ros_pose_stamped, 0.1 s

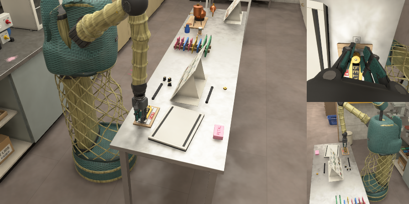R 433 -397 54, 1 -1 -100, -92 39 -1, 25. Base. Camera 734 -1677 1149, -14 79 -60, 99 17 -1
pose: {position: {x: 0.4330, y: -0.3968, z: 0.0538}, orientation: {x: -0.553, y: 0.833, z: -0.005, w: 0.003}}
gripper: {position: 0.0247}
base: {forward: 0.0000, left: 0.0000, turn_left: 0.000}

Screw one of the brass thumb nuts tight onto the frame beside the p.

pose: {position: {x: 0.4287, y: -0.3949, z: 0.0535}, orientation: {x: -0.455, y: 0.891, z: -0.005, w: 0.002}}
gripper: {position: 0.0146}
base: {forward: -0.0001, left: 0.0000, turn_left: 0.000}
